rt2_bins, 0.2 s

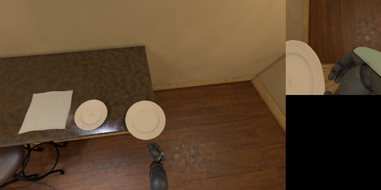R 346 -24 203, 66 62 -42, 16 -66 -73, 23, tips 16 29 123, 22 65 124, 5 69 125, -13 70 121, -33 71 110. Base. Head 9 62. Camera 264 10 979, 47 7 -88, 15 -99 0

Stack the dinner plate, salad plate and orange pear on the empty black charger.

0 127 128 121 168 140 82 175 128 128 128 128 128 128 128 128 128 128 128 128 128 128 128 128 128 128 128 128
